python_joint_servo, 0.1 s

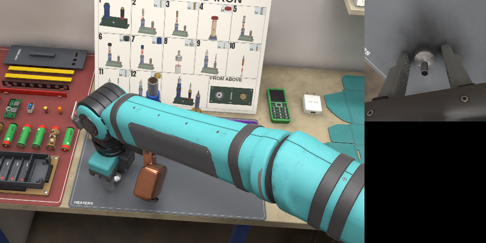R joints -13 14 100 0 66 163, 752 161 14, 0 0 -100, 50 -86 0, 44. Camera 291 373 814, 49 -42 -77, -60 -80 5
arm.servo_j([-0.228, 0.244, 1.747, 0.000, 1.147, 2.841])
arm.gripper.move(0.044)

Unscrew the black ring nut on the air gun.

arm.servo_j([-0.229, 0.241, 1.744, -0.001, 1.153, 2.838])
